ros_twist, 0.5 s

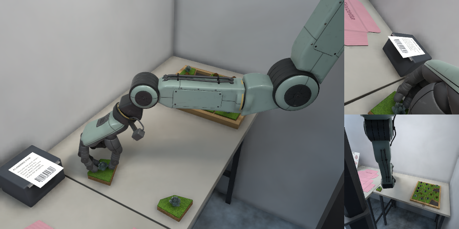R 307 536 37, 0 0 -100, 39 92 0, 26, tips 20 33 148, 31 78 150, 8 78 150, -14 49 76. Base. Camera -337 622 671, 73 -33 -59, -40 -92 2

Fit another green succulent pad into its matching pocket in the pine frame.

twist: {linear: {x: 0.006, y: -0.014, z: 0.081}, angular: {x: 0.00, y: 0.00, z: 0.00}}
gripper: {position: 0.011}
thumb: {thumb_x: 0.000, thumb_y: 0.000, thumb_z: 0.000}
index: {index_x: -0.001, index_y: -0.003, index_z: -0.001}
middle: {middle_x: -0.001, middle_y: -0.004, middle_z: -0.001}
ring: {ring_x: 0.000, ring_y: 0.002, ring_z: -0.009}
cmd_vel: {linear: {x: 0.000, y: 0.000}, angular: {z: 0.000}}
